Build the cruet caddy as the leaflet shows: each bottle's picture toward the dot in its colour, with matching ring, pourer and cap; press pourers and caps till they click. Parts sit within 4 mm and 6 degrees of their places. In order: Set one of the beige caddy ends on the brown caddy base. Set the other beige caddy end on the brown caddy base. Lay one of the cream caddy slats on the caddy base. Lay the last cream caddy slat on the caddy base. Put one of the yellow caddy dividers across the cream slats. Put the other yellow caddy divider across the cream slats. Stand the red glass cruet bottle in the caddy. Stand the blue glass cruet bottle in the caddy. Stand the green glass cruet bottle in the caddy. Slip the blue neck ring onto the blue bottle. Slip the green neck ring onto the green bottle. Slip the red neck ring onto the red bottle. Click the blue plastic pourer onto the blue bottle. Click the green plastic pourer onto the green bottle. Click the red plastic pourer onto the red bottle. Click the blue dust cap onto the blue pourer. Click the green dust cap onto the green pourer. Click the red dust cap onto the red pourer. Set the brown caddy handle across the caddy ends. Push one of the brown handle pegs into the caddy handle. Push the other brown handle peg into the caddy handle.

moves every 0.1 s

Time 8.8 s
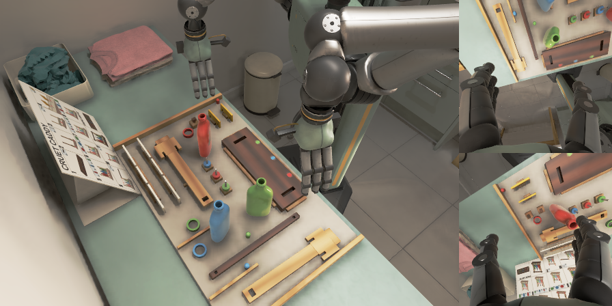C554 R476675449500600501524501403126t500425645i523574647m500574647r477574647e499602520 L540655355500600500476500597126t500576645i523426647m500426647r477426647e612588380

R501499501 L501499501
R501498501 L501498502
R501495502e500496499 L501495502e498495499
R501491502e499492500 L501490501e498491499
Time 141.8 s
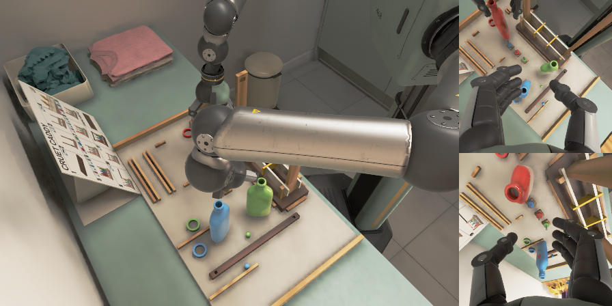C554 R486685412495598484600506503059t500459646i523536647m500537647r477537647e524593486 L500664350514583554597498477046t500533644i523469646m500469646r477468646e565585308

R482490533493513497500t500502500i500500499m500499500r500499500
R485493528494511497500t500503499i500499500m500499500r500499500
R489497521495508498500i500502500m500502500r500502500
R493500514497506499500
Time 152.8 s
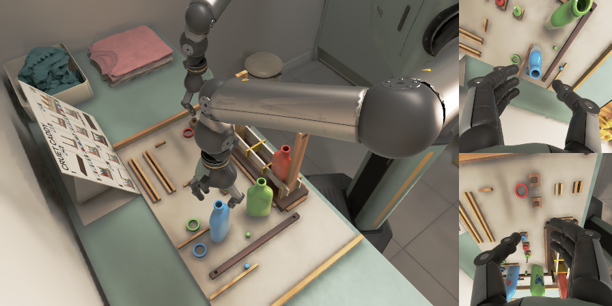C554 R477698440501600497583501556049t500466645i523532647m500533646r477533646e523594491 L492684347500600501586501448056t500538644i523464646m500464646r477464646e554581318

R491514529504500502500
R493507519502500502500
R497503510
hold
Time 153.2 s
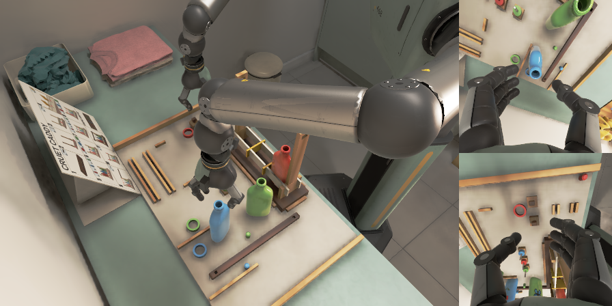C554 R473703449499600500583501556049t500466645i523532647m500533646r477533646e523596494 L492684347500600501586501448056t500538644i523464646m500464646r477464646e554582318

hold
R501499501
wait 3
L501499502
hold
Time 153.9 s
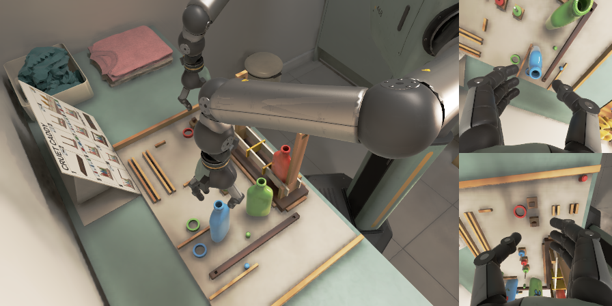C554 R473703449499600500583501556049t500466645i523532647m500533646r477533646e523596494 L492684347500600501586501448056t500538644i523464646m500464646r477464646e554582318

hold
hold
L501503501t500497500i500503500m500503500r500503500
L501507501500499500500i500501500m500501500r500501500
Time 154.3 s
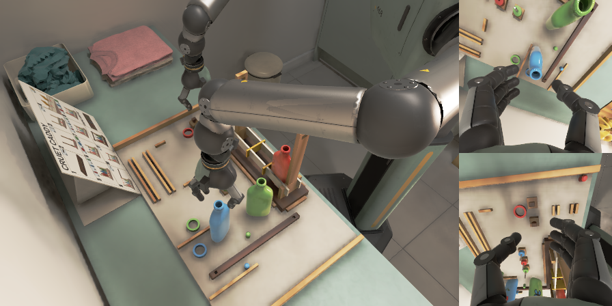C554 R473703449499600500583501556049t500466645i523532647m500533646r477533646e523596494 L492685347500600501586501448054t500537644i523465646m500465646r477465646e554582318

L502514501t500488498i500506499m500506499r500506499
L501520501501499499500t500498500i500502500m500502500r500502500
L501526501t500496500i500503500m500502500r500503500
L501528502t500488498i500507499m500507499r500507499e493523503
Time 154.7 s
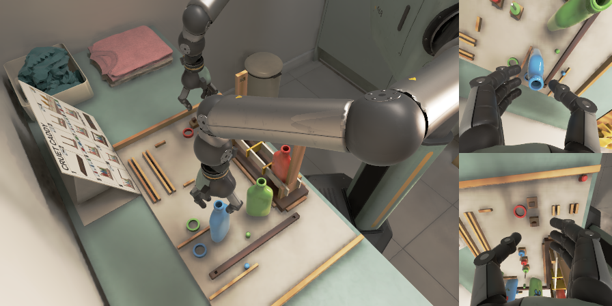C554 R473703449499600500583501556049t500466645i523532647m500533646r477533646e523596494 L492693347501600502586500450046t500532644i523468646m500468646r477468646e552587319

L502529502t500501501i500501500m500501500r500500501e494526502
L501528502m500499501r500499501e493520505
L501523502i500497501
L502518501t500499501i500501501m500501501r500502500
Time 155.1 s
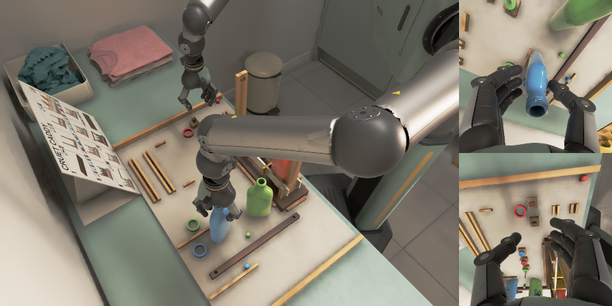C554 R473703449499600500583501556049t500466645i523532647m500533646r477533646e523596494 L492707347501600502586500450045t500531645i523469646m500469647r477469647e550596320

R501499501 L501510502t500494500i500505500m500505500r500506499
L501505501t500490500i500509500m500509500r500509500
L501501501t500498500i500510500m500507500r500505500
Lt500502500i500505500m500501500r500501500
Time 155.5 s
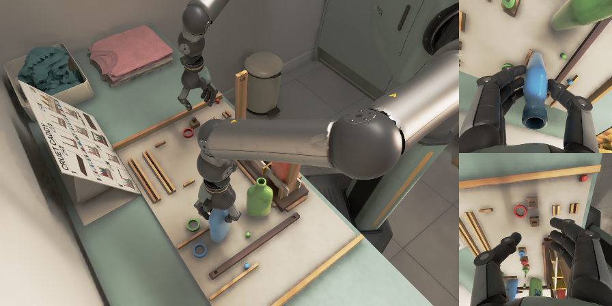C554 R473703449499600500583501556049t500466645i523532647m500533646r477533646e523596494 L492709347501600502586500450035t500527645i523476647m500474647r477475647e550598320

Lt500494498i500501499m500503499r500503499
Lt500481494i500505498m500507498r500508498
Lt500472489i500510496m500513496r500513496
Lt500471488i500513496m500515495r500516495
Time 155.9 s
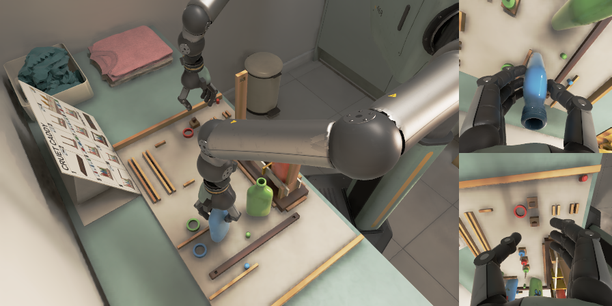C554 R473703449499600500583501556049t500466645i523532647m500533646r477533646e523596494 L492709347501600502586500450032t500525644i523477646m500475647r477476646e550598320

R502499501 L501495501i500514496m500516495
L502490501
L501483501
L501480500
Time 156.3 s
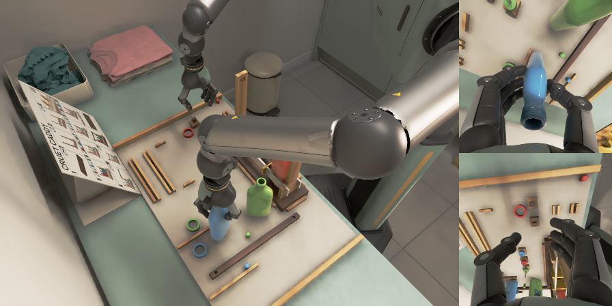C554 R473703449499600500583501556049t500466645i523532647m500533646r477533646e523596494 L492705347501600502586500450032t500525644i523477646m500475647r477476646e550596319

L501481500
L502487501
L501492501
hold
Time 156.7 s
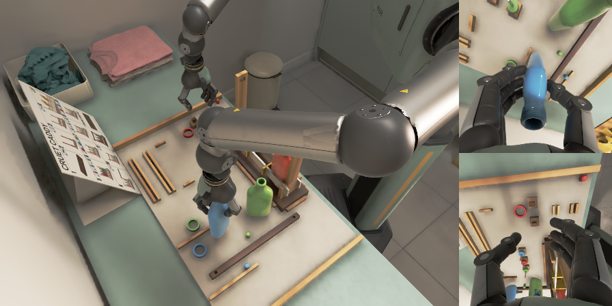C554 R473703449499600500583501556049t500466645i523532647m500533646r477533646e523596494 L493700347501600502586500450032t500525644i523477646m500475647r477476646e551593318

hold
hold
L502493502500504500500
L502487503500508500500
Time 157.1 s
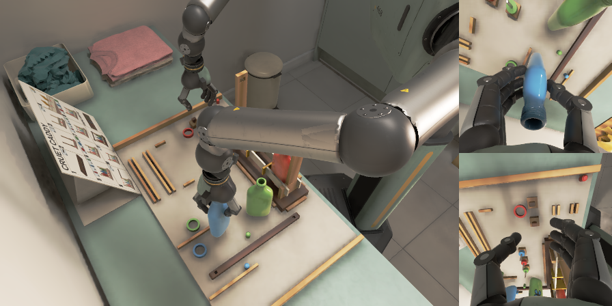C554 R473703449499600500583501556049t500466645i523532647m500533646r477533646e523596494 L493699347501600502584500446032t500525644i523477646m500475647r477476646e552593318

L504477506500514500500
L507469511500520500500e501480503
L510461518500526500500e502473505
L513456523500529500500e503470506
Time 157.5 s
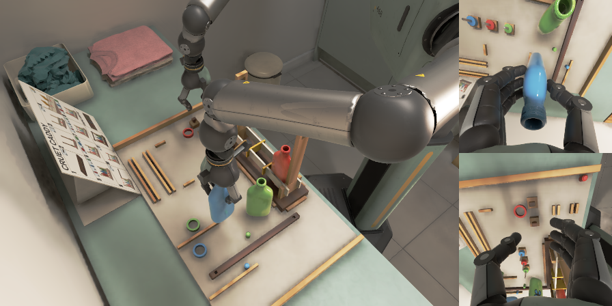C554 R473703449499600500583501556049t500466645i523532647m500533646r477533646e523596494 L495685353501600502562501422032t500525644i523477646m500475647r477476646e553584318

L514453528500530500500e502472508
L515454530500531500500e502473509
L518460533500531499500
L520465537500530499500
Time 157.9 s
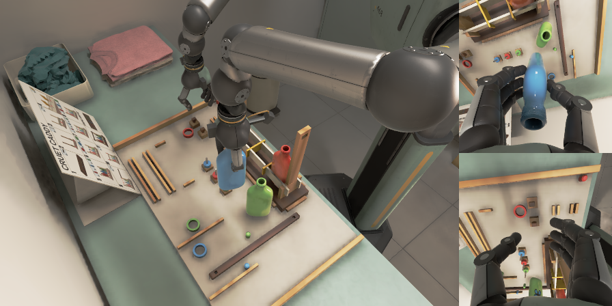C554 R473703449499600500583501556049t500466645i523532647m500533646r477533646e523596494 L502667367501600502520502402032t500525644i523477646m500475647r477476646e556572320

L521472542500530500500
L523476545500531500500
L525480546500530499500e493482522
L525484546501530499500e493483524
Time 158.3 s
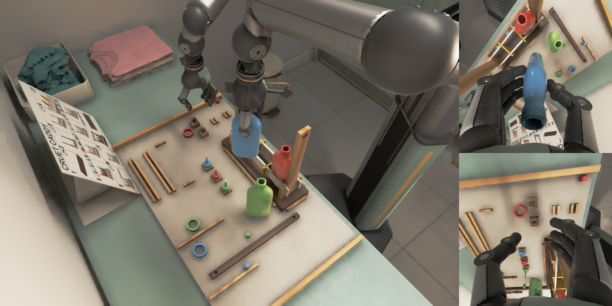C554 R473703449499600500583501556049t500466645i523532647m500533646r477533646e523596494 L512657386502600502473502404032t500525644i523477646m500475647r477476646e554564328

L525493543501531500500
L525504537501530500500
L523519528501529500500
L521532520501527500500
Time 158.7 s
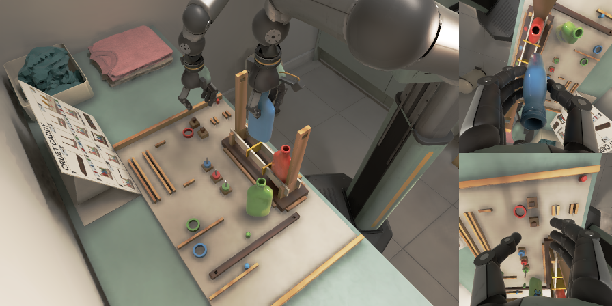C554 R473703449499600500583501556049t500466645i523532647m500533646r477533646e523596494 L523662401502600502433503425032t500525644i523477646m500475647r477476646e550562336

L517542513501522500500e484517512
L512545508501517500500
L508540504500511500500
L504531502500506500500
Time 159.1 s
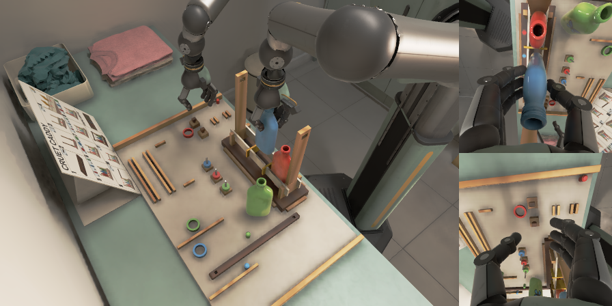C554 R473703449499600500583501556049t500466645i523532647m500533646r477533646e523596494 L527680404502600502419503442032t500525644i523477646m500475647r477476646e543570341

L502520501501503500500
L502511501
L501503500
hold
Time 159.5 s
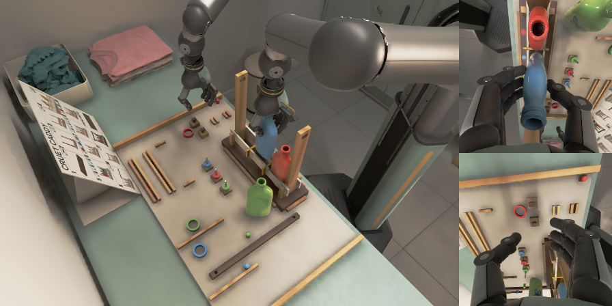C554 R473703449499600500583501556049t500466645i523532647m500533646r477533646e523596494 L527685404502600503418504444032t500525644i523477646m500475647r477476646e542575341

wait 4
L501499500
hold
hold
hold
L501500501499500500500
L501502502
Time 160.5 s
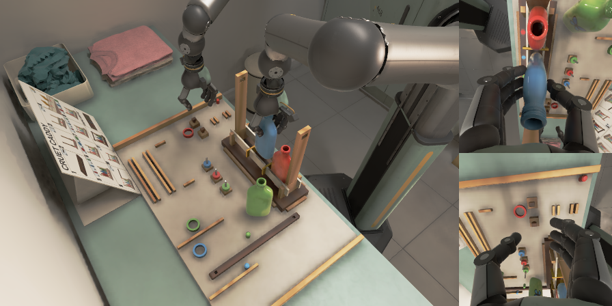C554 R473703449499600500583501556049t500466645i523532647m500533646r477533646e523596494 L527685404502600503418503443032t500525644i523477646m500475647r477476646e541575342

L502504502
L502506502499499499500
L501508502
L501510502
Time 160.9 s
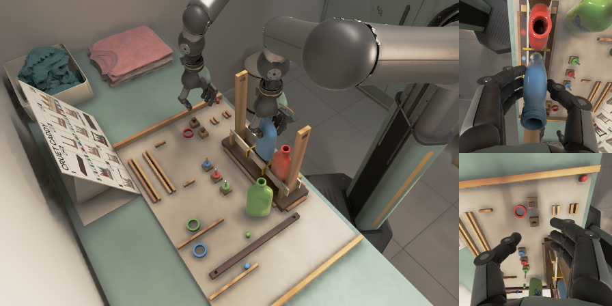C554 R473703449499600500583501556049t500466645i523532647m500533646r477533646e523596494 L527688405503600501418504443032t500525644i523477646m500475647r477476646e540577344

L501513501
L502517500
L502520501
L501521501e495512504
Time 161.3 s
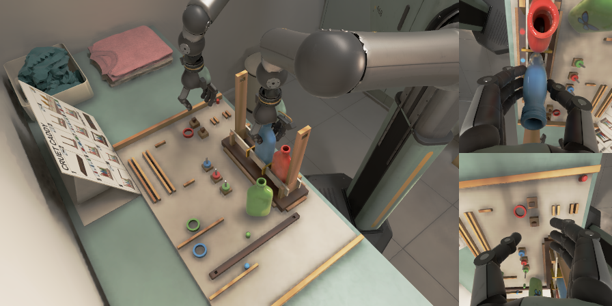C554 R473703449499600500583501556049t500466645i523532647m500533646r477533646e523596494 L527695405504600501418504443032t500525644i523477646m500475647r477476646e538582345

L501517500
L502512501
L502507501
L501503500
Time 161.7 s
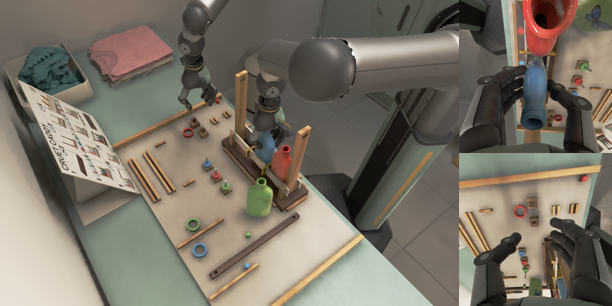C554 R473703449499600500583501556049t500466645i523532647m500533646r477533646e523596494 L527703405504600501418504443032t500525644i523477646m500475647r477476646e536586347

L501501500
Lt500474489
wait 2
L501501501t500486496i500507498m500508498r500508498
Lt500499500i500500501m500500501r500500501
L501502500t500501500i500499500m500499500r500499500
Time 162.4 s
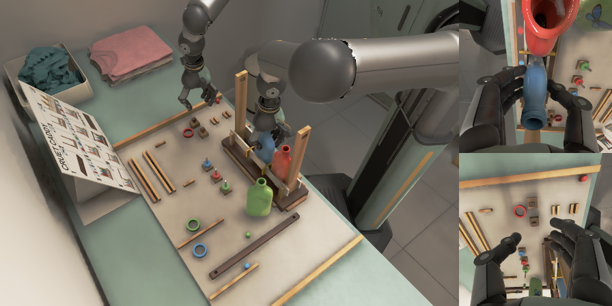C554 R473703449499600500583501556049t500466645i523532647m500533646r477533646e523596494 L527703405503600501418503443034t500526644i523477647m500474647r477475647e536586347

hold
Lt500500499i500499499m500499499r500499499
L501500501t500501500
Lt500505500i500495500m500495500r500495500
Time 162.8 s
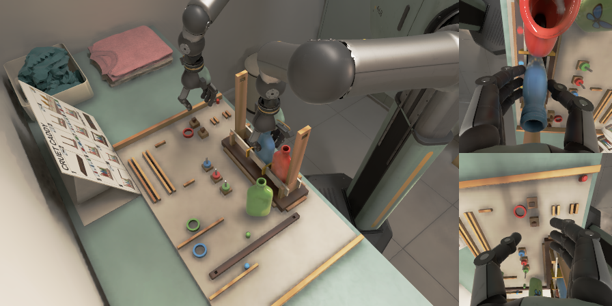C554 R473703449499600500583501556049t500466645i523532647m500533646r477533646e523596494 L527704405503600501418503443037t500527644i523475646m500472646r477474646e536587347

Lt500508500i500491500m500494500r500493500
L501495500i500493500m500496500r500494500
L501489500t500504500r500497500
L501481499i500499500
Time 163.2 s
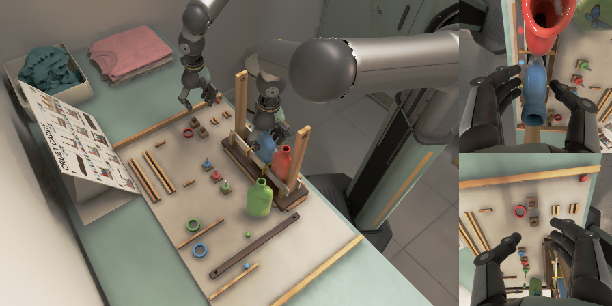C554 R473703449499600500583501556049t500466645i523532647m500533646r477533646e523596494 L527702405503600501418504443048t500533644i523468646m500468646r477468646e537585346

L501474499
L501467499
L501462498500499501500t500502500i500498500m500497500r500498500e510474493
L500459494500495502500t500504500i500497500m500496500r500496500e513473489
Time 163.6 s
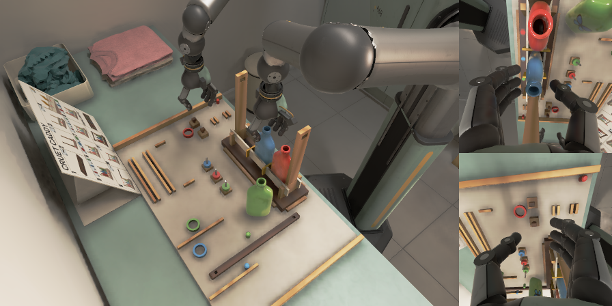C554 R473703449499600500583501556049t500466645i523532647m500533646r477533646e523596494 L527690404503600501418503443049t500534644i523467646m500468646r477468646e540576343

L499460488500490502500e516476483
L497468477500484504500
L494478467501479506500
L493490457502474507500
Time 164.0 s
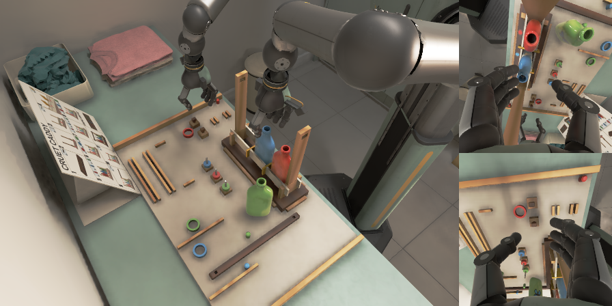C554 R473703450499600500583501556049t500466645i523532647m500533646r477533646e523596494 L525674395496600502434499425055t500537644i523465646m500464646r477464646e549568332

L492500450502471508500
L494505449503471509500e531512458
L496506452504472509500e534512460
L500508461504475508500e529516468
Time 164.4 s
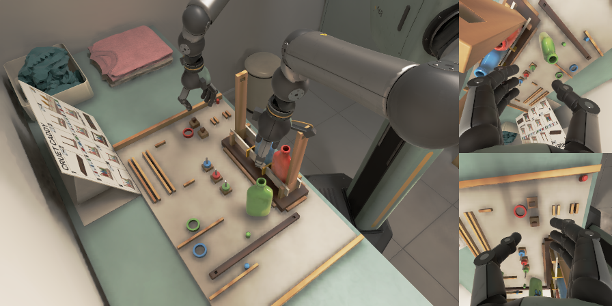C554 R473703449499600500583501556049t500466645i523532647m500533646r477533646e523596494 L521676373483599503472498404056t500538644i523465646m500464646r477464646e563573312

L502512471504479506500e523524473
L502516484503485505500e513527481
L501517494502490503500
L501514499501494502500
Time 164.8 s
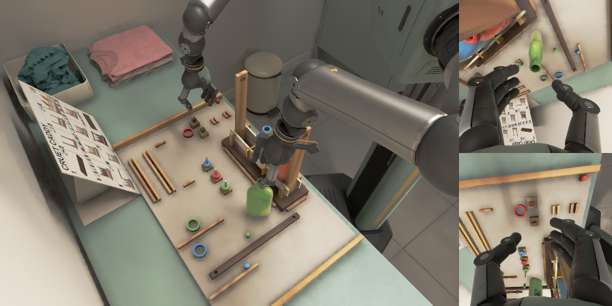C554 R473702449499600500583501556049t500466645i523532647m500533646r477533646e523596494 L522681364476597502495501400056t500538644i523465646m500464646r477464646e570583304

L501509501500496501500
L501504502
L501500502500500501500
L502499501
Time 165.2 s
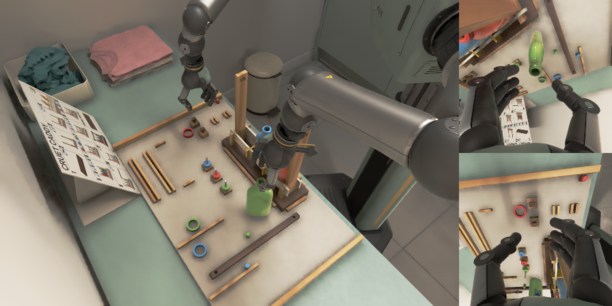C554 R473703449499600500583501556049t500466645i523532647m500533646r477533646e523596494 L521685364475597502500502400056t500538644i523465646m500464646r477464646e569584304

hold
L501500501t500499500i500501500m500502500r500502500
L501504501i500500501m500501500r500500501
L501509502500501500500t500493500i500503500m500504500r500504500
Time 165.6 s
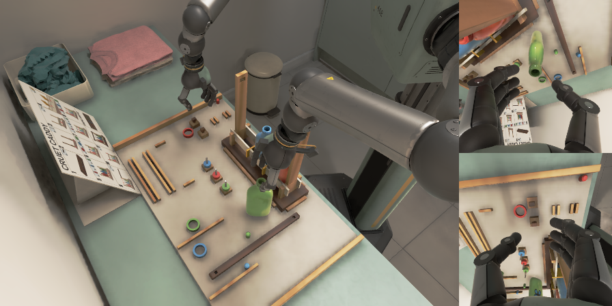C554 R473703449499600500583501556049t500466645i523532647m500533646r477533646e523596494 L522686364475597502500502400055t500537644i523465646m500465646r477465646e569585304

L501518502500502500500t500499501i500501500m500501500r500501500
L502526502500503499500t500497501i500503500m500503500r500504500
L502532502t500491498i500506499m500506499r500506499e493525501
L501534502t500499500i500501500m500501500r500501500
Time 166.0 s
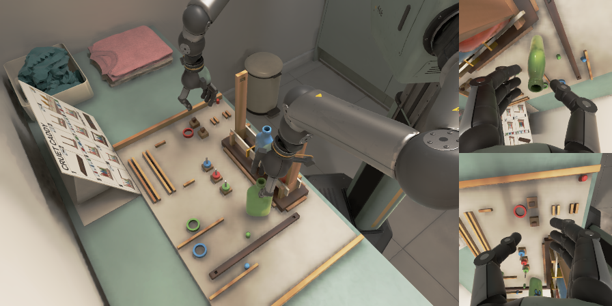C554 R473703449499600500583501556049t500466645i523532647m500533646r477533646e523596494 L522695364476597502497502400049t500534645i523467646m500467646r477467647e567592304

L502531502i500501500m500501500r500500501
L502524502t500500501i500501501m500501501r500501501
L502515502t500495500i500505500m500505500r500505500
L501507501t500491500i500508500m500508500r500509499
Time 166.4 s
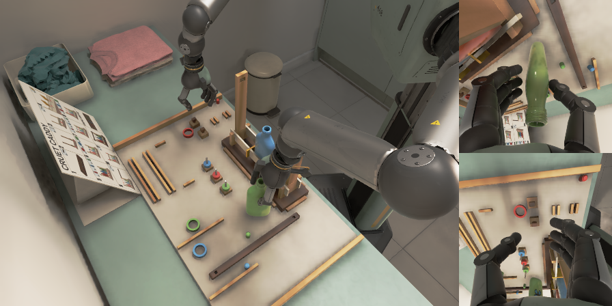C554 R473703449499600500583501556049t500466645i523532647m500533646r477533646e523596494 L522708364476597502497501400044t500532645i523470647m500470647r477469647e565599305

L501502501t500490500i500510500m500510500r500506500
Lt500495500i500505500m500505500r500505500
Lt500499500i500501500m500501500r500501500
Lt500489496i500504498m500506498r500505498
Lt500478492i500510497m500511497r500510497
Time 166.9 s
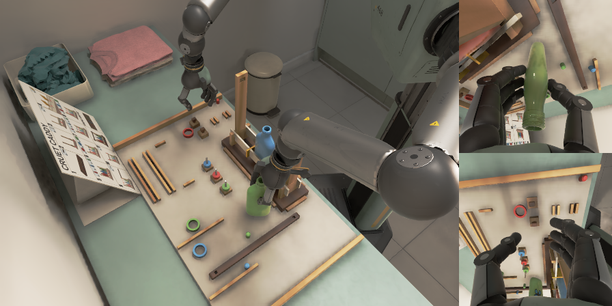C554 R473703449499600500583501556049t500466645i523532647m500533646r477533646e523596494 L522709364475597502497502400034t500526645i523477646m500475647r477476646e565599305

L501499501t500470487i500514495m500516495r500514495
L501495501t500472488
L501490501t500472488i500515496m500517495r500515496
L501484501
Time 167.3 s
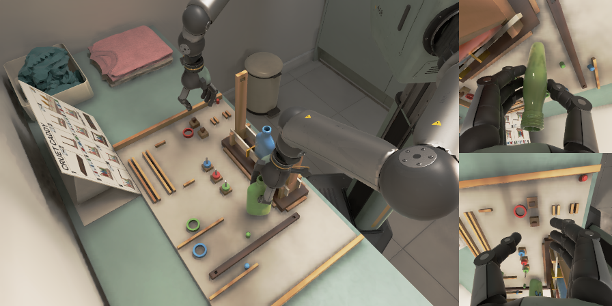C554 R473703449499600500583501556049t500466645i523532647m500533646r477533646e523596494 L522707364476597502497502400032t500525644i523477646m500475647r477477646e565599305

L501481501
L500482501
L501486501
hold
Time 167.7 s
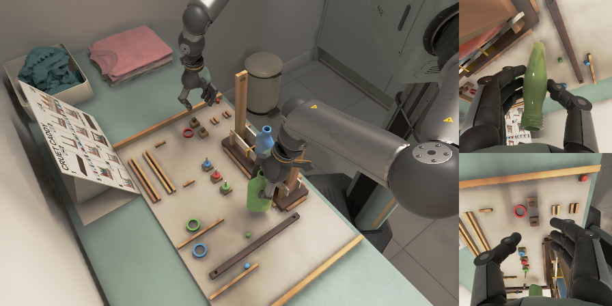C554 R473703449499600500583501556049t500466645i523532647m500533646r477533646e523596494 L522701364475597502497502400032t500525644i523477647m500475647r477477647e567596304

hold
hold
L501498501
hold
L501498502
L501498502
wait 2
